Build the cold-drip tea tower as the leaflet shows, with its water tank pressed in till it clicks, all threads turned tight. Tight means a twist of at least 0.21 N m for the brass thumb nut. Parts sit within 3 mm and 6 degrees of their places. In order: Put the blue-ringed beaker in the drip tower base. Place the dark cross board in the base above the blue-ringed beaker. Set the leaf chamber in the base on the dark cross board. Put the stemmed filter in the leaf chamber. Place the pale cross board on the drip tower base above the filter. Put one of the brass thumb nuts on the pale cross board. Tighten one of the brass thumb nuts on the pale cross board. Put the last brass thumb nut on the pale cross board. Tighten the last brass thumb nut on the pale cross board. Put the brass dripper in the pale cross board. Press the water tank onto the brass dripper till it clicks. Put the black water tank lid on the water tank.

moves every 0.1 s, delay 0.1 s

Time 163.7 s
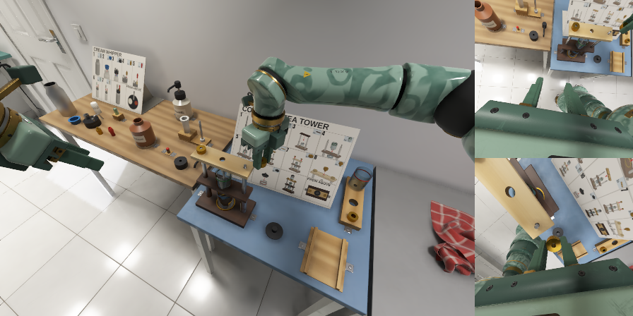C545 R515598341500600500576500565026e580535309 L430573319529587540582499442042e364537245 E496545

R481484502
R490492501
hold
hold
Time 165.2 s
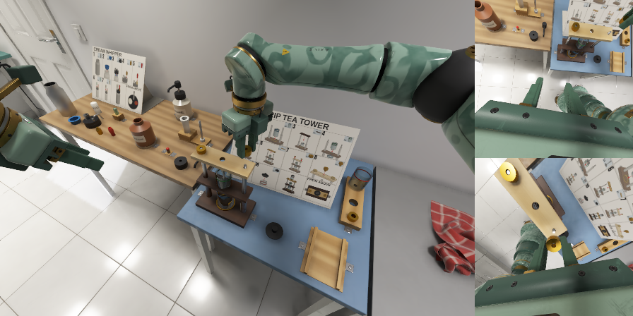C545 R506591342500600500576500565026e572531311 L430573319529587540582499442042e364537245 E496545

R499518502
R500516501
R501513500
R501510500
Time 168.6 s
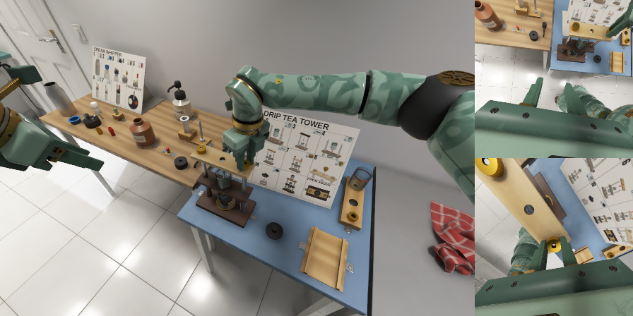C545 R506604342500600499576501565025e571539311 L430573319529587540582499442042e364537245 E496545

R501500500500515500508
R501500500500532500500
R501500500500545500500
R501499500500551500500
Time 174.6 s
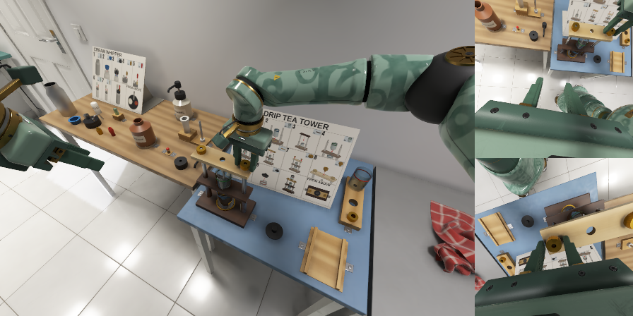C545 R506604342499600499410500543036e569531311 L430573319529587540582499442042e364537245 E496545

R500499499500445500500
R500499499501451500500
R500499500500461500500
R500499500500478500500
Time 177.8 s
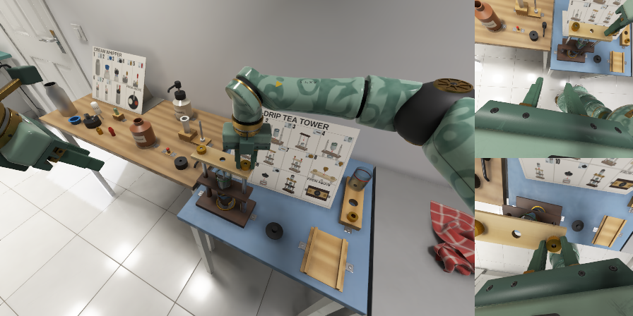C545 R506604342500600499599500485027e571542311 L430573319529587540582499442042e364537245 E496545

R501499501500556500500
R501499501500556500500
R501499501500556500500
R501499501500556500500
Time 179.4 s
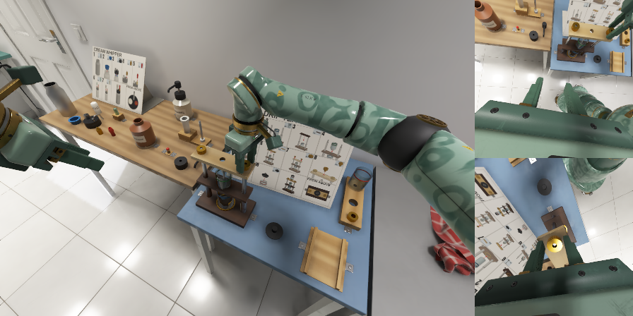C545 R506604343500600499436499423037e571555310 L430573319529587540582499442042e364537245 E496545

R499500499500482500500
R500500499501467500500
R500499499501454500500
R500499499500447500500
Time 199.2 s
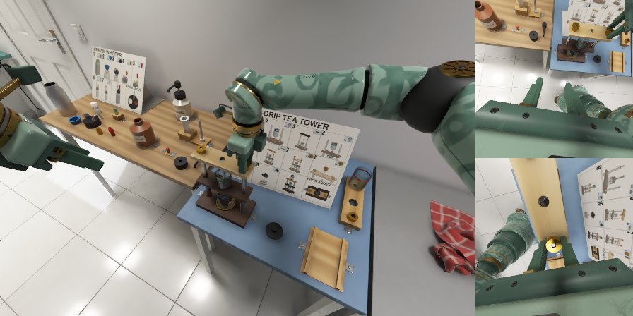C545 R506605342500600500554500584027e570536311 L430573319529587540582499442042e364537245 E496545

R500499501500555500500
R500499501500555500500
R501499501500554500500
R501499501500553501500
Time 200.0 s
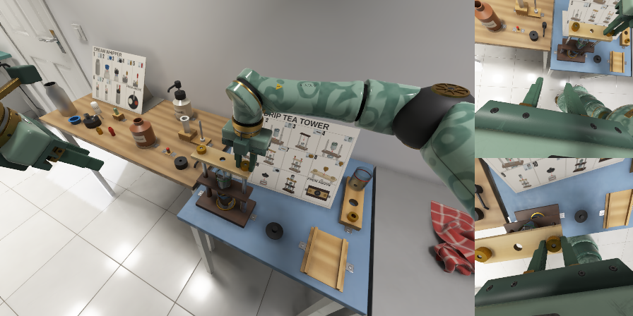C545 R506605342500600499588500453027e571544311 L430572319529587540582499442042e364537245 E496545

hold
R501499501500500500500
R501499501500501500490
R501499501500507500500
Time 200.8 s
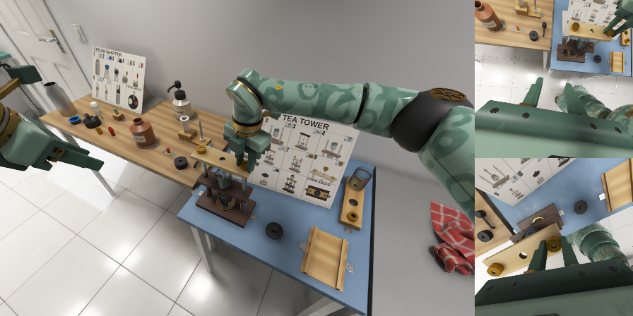C545 R506605342500600499572500431027e571545311 L430572319529587540582499442042e364537245 E496545

R501498501500517500500
R501498501500517500500
R501498501500518500500
R501498501500518500500
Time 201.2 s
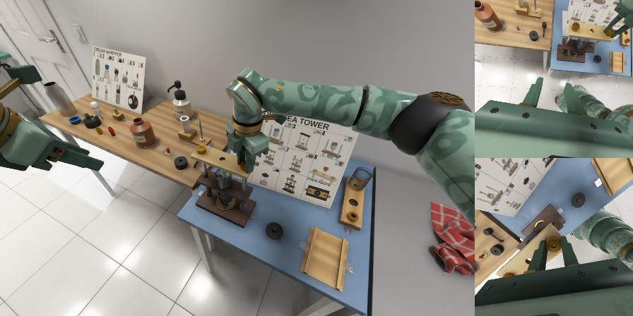C545 R506605342499600499552499415027e571546311 L430572319529587540582499442042e364537245 E496545

R501498501500517500500
R501498501500517500500
R501498501500517500500
R501498501500518500500
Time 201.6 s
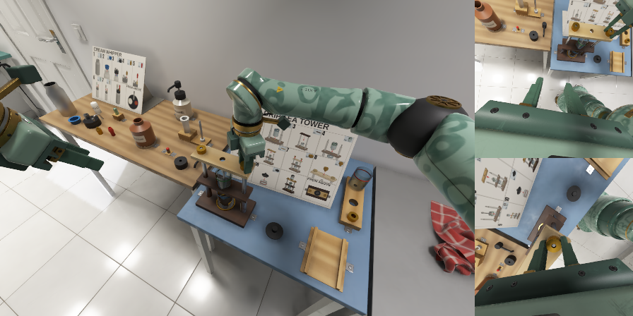C545 R506605342499600499529499404027e571548311 L430572319529587540582499442042e364537245 E496545

R501498501500518500500
R501498501500518500500
R501498500500518500500
R500498500500518500500
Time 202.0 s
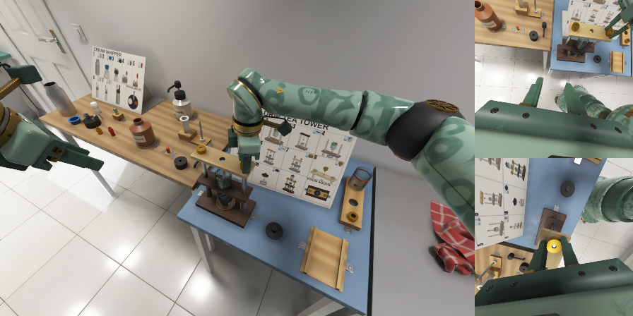C545 R506605342499600499503499400027e571549311 L430572319529587540582499442042e363537245 E496545

R500498500500517500500
R500499501500517500500
R500499501500517500500
R500499501500517500500
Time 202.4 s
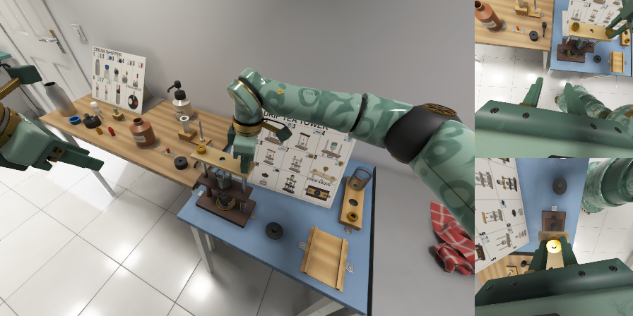C545 R506605342499600499477499403025e571551311 L430572319529587540582499442042e363537245 E496545

R500499501500517500500
R500499501500514500500
R500500500500499500500
hold
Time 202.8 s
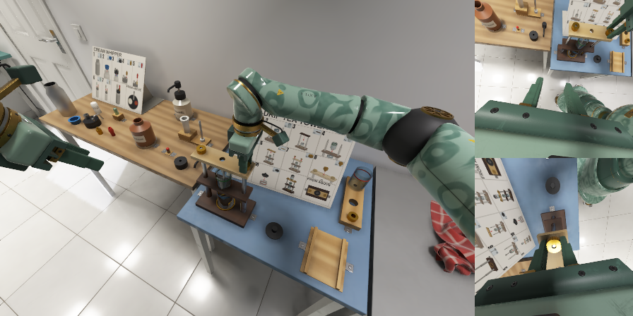C545 R506605342500600499459499409025e571552311 L430572319529587540582499442042e363537245 E496545

hold
hold
hold
R501500500500499500517
hold
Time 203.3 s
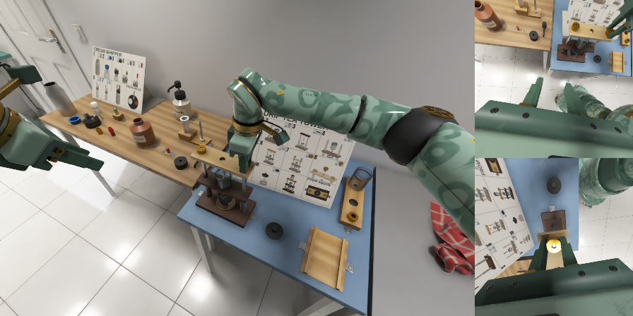C545 R506605342500600499463499407025e571552311 L430573319529587540582499442042e364537245 E496545

R500500499500498500500
R500499499500489500500
R500499499500476500500
R500499500500463500500
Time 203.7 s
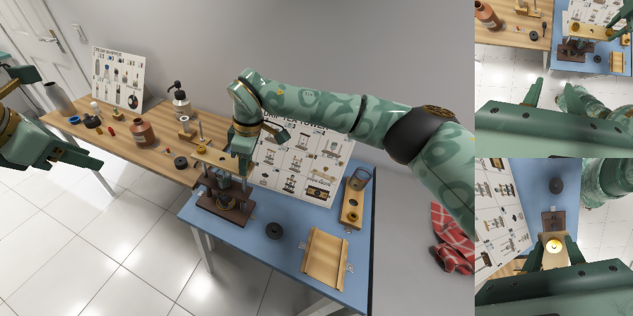C545 R506605342500600499473499404042e571551311 L430573318529587540582499442042e364537245 E496545

R500500500500455500500
R500500500500451501500
R500499499501450501500
R501499499501450500500
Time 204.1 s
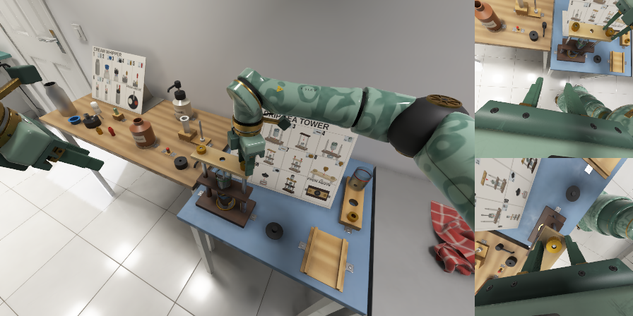C545 R507605342499600499538499407042e571547311 L430573319529587540582499442042e364537245 E496545

R500499499500450500500
R500499500500455500500
R500500500500461501500
R500500499500474501500
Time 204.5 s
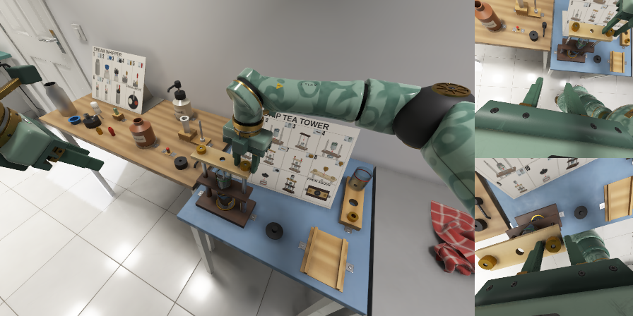C545 R507605342500600499588500453042e571543311 L430573318529587540582499442042e364537245 E496545

R500499500500489500500
hold
hold
R501488499
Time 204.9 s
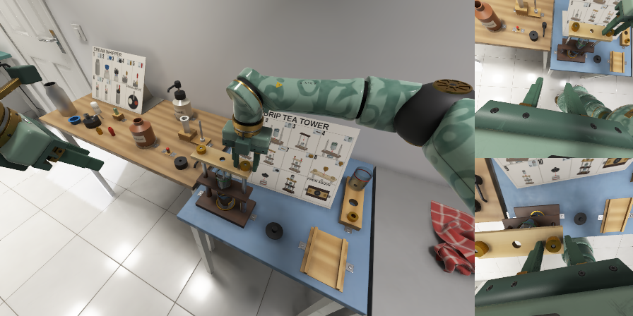C545 R506605342500600499595500468042e571542311 L430573318529587540582499442042e364537245 E496545

R502477499501500500500
R507476499502499500500
R514485498502498499500
R526499498504496499500
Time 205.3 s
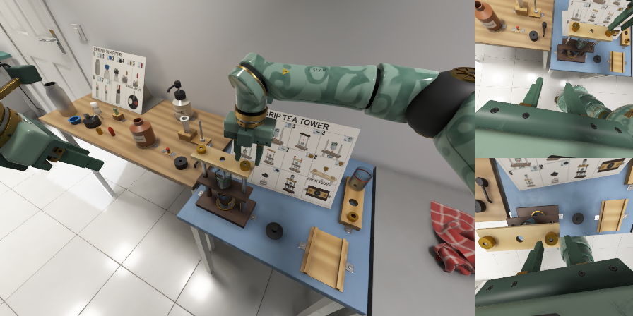C545 R508597342500600500595500469042e573538311 L430573319529587540582499442042e364537245 E496545

R536513498505494498504
R543521497506493498500
R546524496507493498500
R548525495507493498500
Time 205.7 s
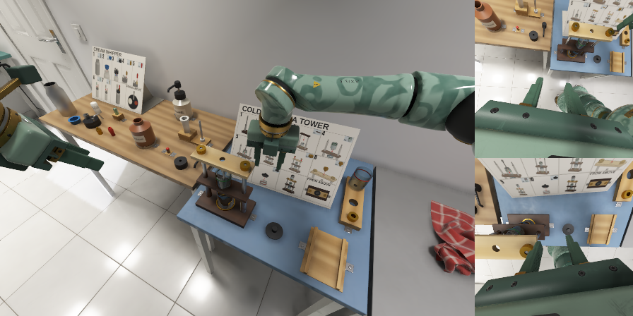C545 R524603341502600509597500477046e586538308 L430573318530587540582499442042e363537245 E496545

R548525496508493499503
R548525496508493499500
R548525496508492499500
R548525496507492499500
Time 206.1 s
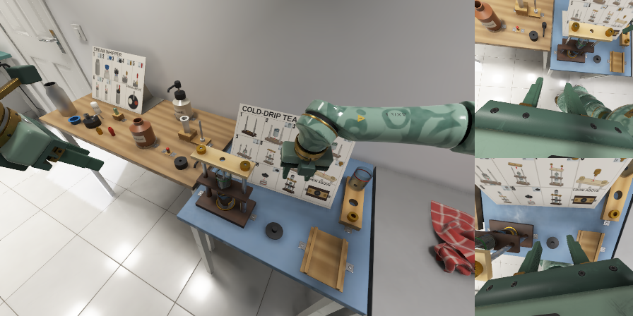C545 R544614339502598520599500488049e604543299 L430572318530587540582499442042e363537245 E496545

R548525496507493499503
R547525497508493499500
R547525496508493499500
R547524496508492500500
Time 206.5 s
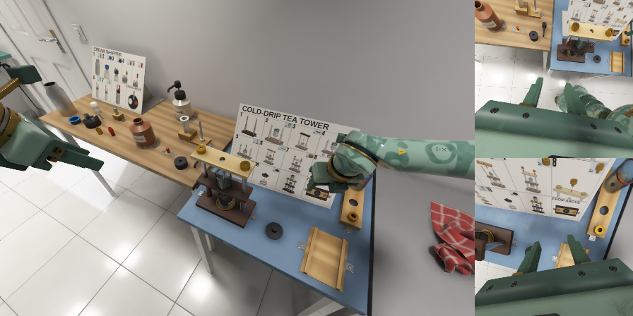C545 R564625338500595531600500499052e619548285 L430572318530587540582499442042e363537245 E496545

R547524496508492500504
R547524496508493500500
R545524496508493501500
R541521497507494501500
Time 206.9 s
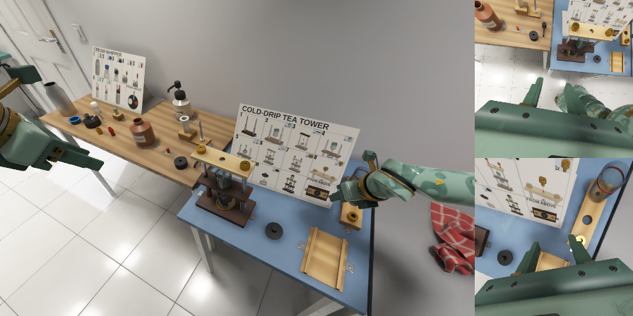C545 R584635336496591541599499510056e629551269 L430572319529587540582499442042e363537245 E496545

R535517497506495501500
R528514497505496501500
R522511498504496501500
R513506499
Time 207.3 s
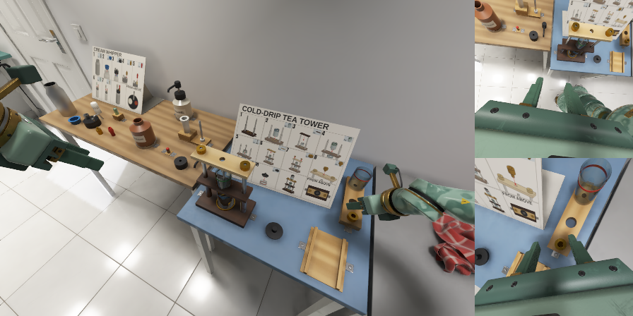C545 R598643335492587548598500518056e633551260 L430572319529587540582499442042e363537245 E496545

hold
hold
hold
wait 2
R499500500
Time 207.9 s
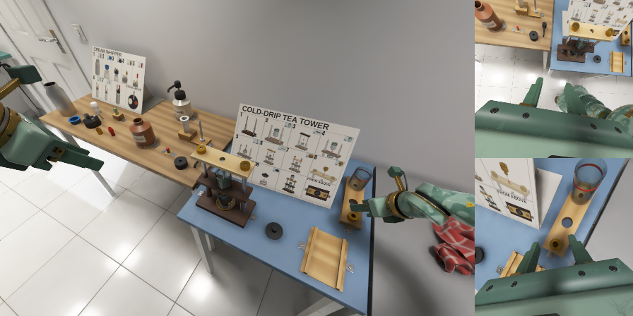C545 R600644335491587549598500519056e634551258 L430572319529587540582499442042e364537245 E496545

hold
R499500500
hold
hold
hold
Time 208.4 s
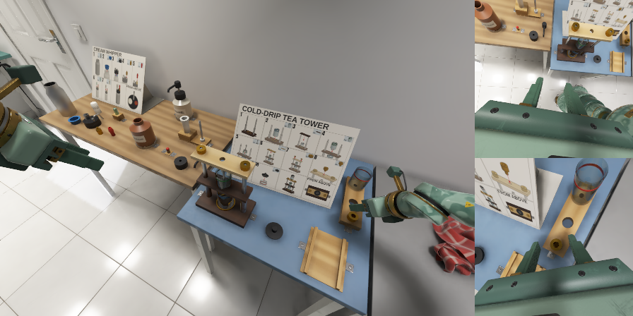C545 R600644335491587549598500519056e634551259 L430572319529587540582499442042e363537245 E496545

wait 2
R500511499
R499524498501501500500
R498531498e493513513
R499530499500501500500
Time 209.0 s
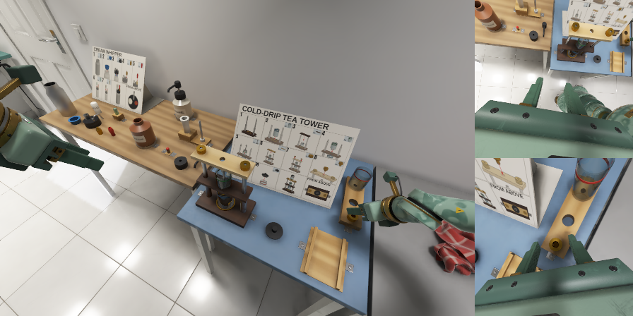C545 R600650334491586550598500518056e633554260 L430572318529587540582499442042e363537245 E496545

R500524500
R500518498
R500509499
hold
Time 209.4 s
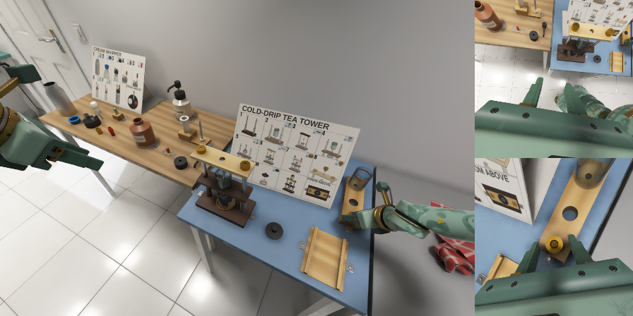C545 R599660334491587549598500518056e630559264 L430572318529587540582499442042e363537245 E496545

hold
hold
R500500499500500500460
R500500500500500500460
R500500500500500500460
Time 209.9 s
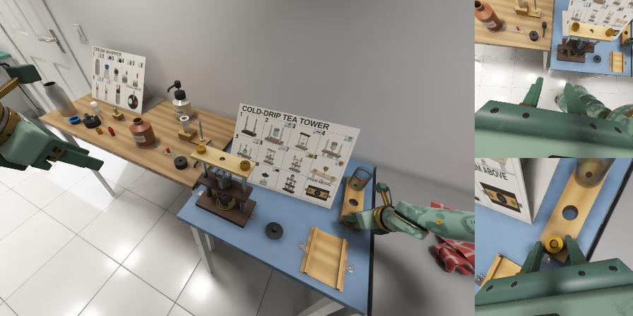C545 R600660334491587549598500518045e630559265 L430572318529587540582499442042e363537245 E496545

R500499500500500500490
R500499499500500500490
R500499500500500500490
hold
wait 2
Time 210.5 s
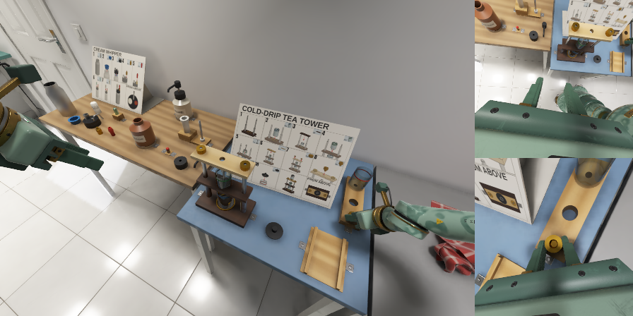C545 R600660334492587549598500518031e630559265 L430572318529587540582499442042e363537245 E496545

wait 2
R500489499
R499477499
R496468500500499500500
R490465501500498500500
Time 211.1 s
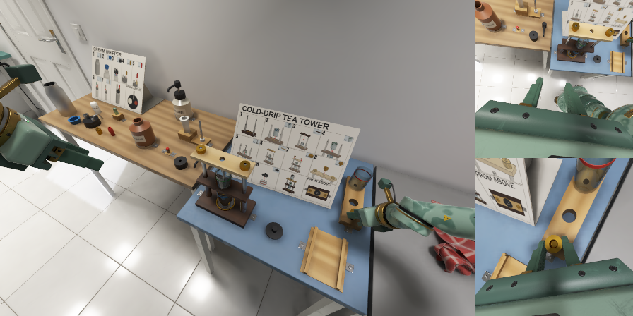C545 R599654334492587549598500518031e631557263 L430572318529587540582499442042e363537245 E496545

R478463503500496500500
R468461505500495500500
R461461506500493500500e498490508
R459462506500492500500e496491512
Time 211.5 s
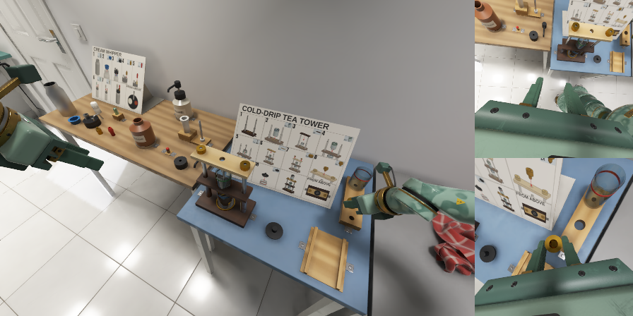C545 R589638335489587549597499523031e633551261 L430572318529587540582499442042e363537245 E496546

R457463506501491500500e495492514
R456465506500490500500e493493518
R455466506500489500500e491492521
R454467505500489500500
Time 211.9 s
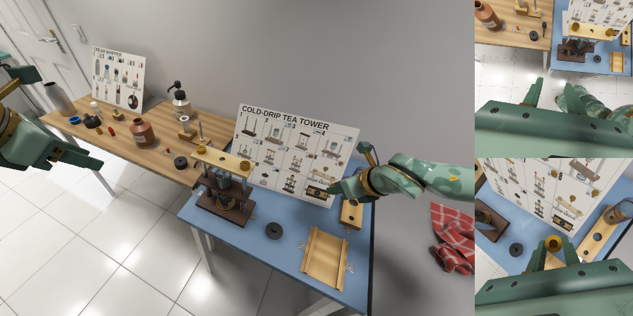C545 R571623338482587547593499536031e631548267 L430572318529587540582499442042e363537245 E496546

R453467505500488501500
R453468505500487501500
R453468506500487500500
R453469505500487500500
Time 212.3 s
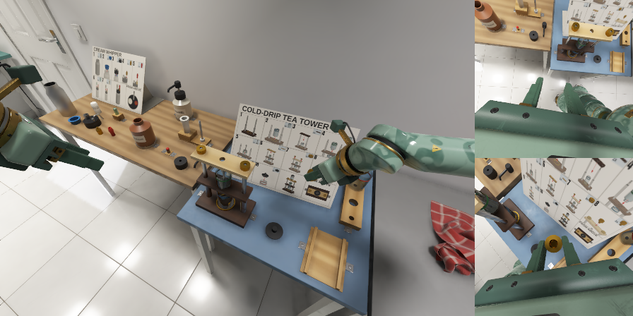C545 R551610341474587543585500552031e625545277 L430572319529587540582499442042e363537245 E496545

R452470505500487500500e476485529
R452471505500487500500e474484528
R451472505501487500500e470486528
R450476504501488501500e469488526
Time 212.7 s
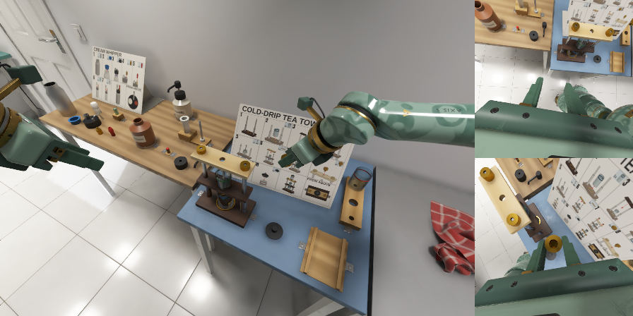C545 R531597343467587537573499568031e615539290 L430573319529587540582499442042e363537245 E496545

R448480504500488501500
R447484504500489500500
R450493503501491500500
R457502502501494500500
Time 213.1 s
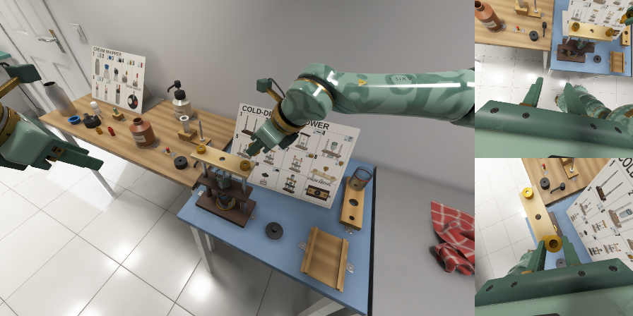C545 R509590345461587531561499579031e599534301 L430572318529587540582499442042e364537245 E496545

R468507502500496501500
R479508501
R490505500
hold
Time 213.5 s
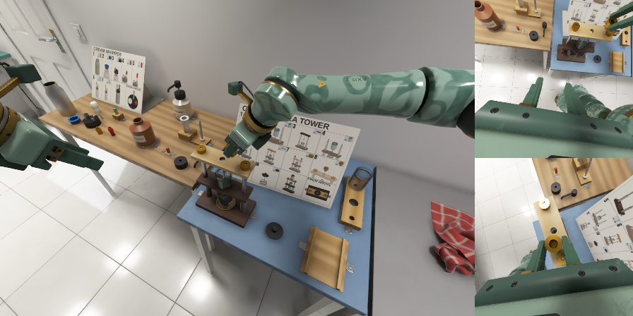C545 R496592346459587529557500582031e587536307 L430572318529587540582499442042e364537245 E496545

hold
hold
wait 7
R501499499
hold
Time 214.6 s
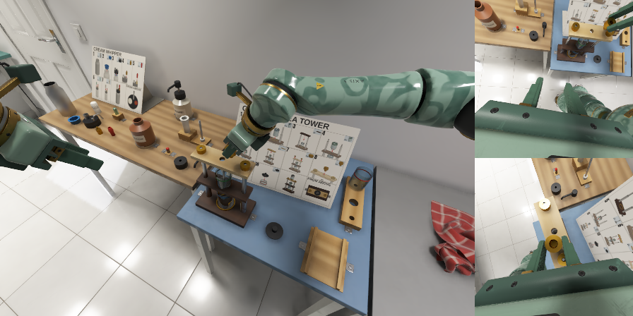C545 R496593346459586529557500582031e587536307 L430572318529587540582499442042e364537245 E496545

hold
hold
R493501505
R486503511
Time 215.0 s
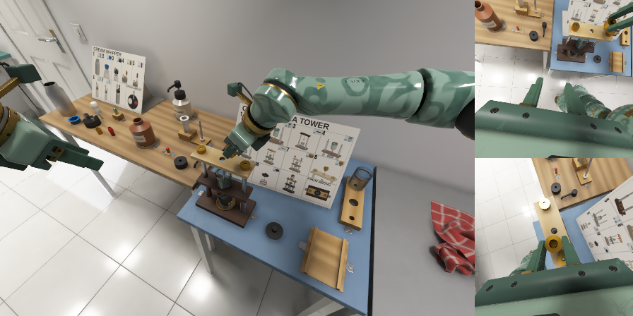C545 R496593346459586529557500582031e587536307 L430572318529587540582499442042e363537245 E496545

R483506512
R486509509501500500500
R493510505
R499509501
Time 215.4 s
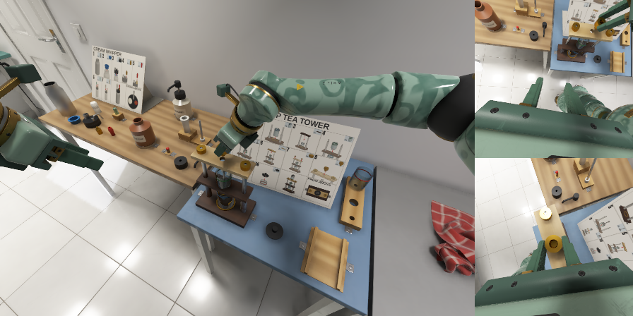C545 R490596351459587529557499582031e580538309 L430572318529587540582499442042e364537245 E496545

hold
R500501499
hold
hold
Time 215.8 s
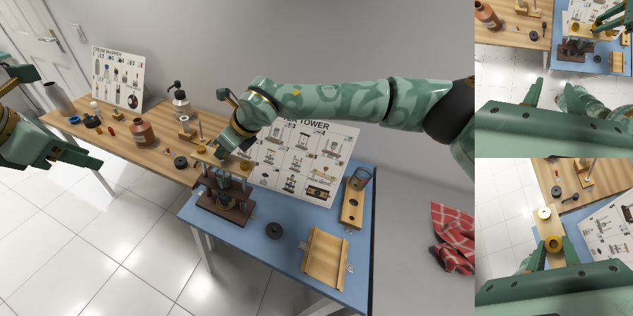C545 R490598351459586529557499582031e579540310 L430572318529587540582499442042e363537245 E496545

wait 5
R501500500
R501501500
R500503500
R500504499
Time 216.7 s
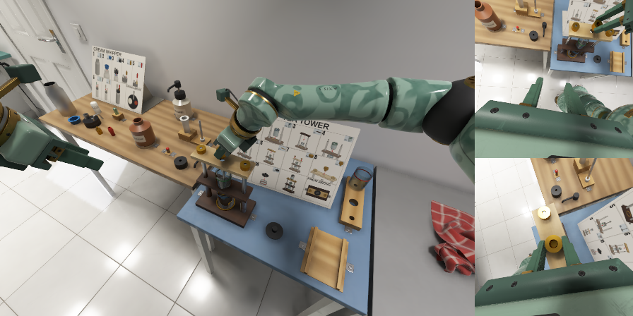C545 R490598351459586529557499582031e579540310 L430572318529587540582499442042e364537245 E496545

R500505499
R501505500
R500505500
R500505499
